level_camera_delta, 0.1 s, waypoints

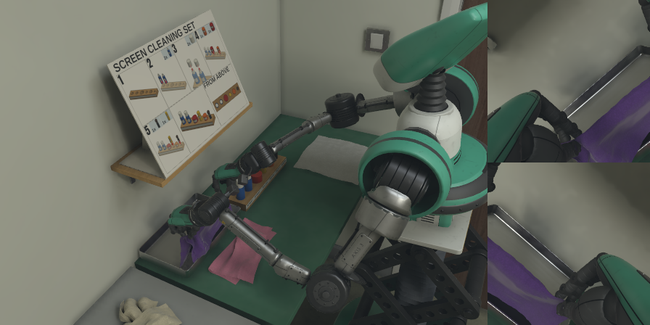R -114 916 1126, -15 99 6, -91 -16 38, 0, tips 15 39 126, 25 52 126, 7 52 127, -10 43 56, -22 41 51. L -210 915 964, -12 99 11, 78 16 -60, 0, tips 16 -38 124, 25 -50 126, 6 -55 123, -10 -43 56, -22 -42 51. Base. Camera 1029, -3 57 82, 100 5 0

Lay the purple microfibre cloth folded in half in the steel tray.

R495508500t502527489i496487494m498486492r500500500l500500500 L491507503500500500500t502479492i495514494m500505497r500500500l501502502 B500500500
